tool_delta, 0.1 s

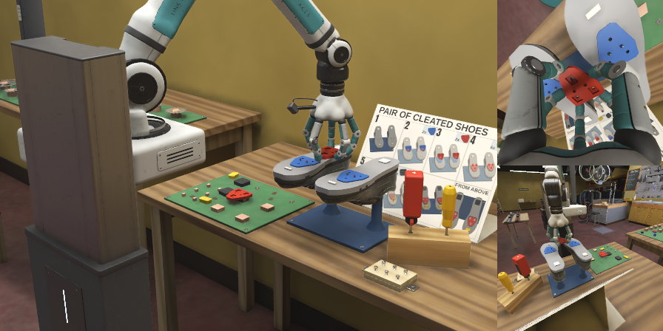R 196 578 1653, 0 100 0, 70 0 71, 72, tips 0 -46 147, 33 -11 145, 25 35 146, -26 35 146, -32 -11 144. Base. Camera 809, -1 35 94, 100 2 0

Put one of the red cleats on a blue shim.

R451496503500499501485t500513497i495502499m498489497r505489497l503501499
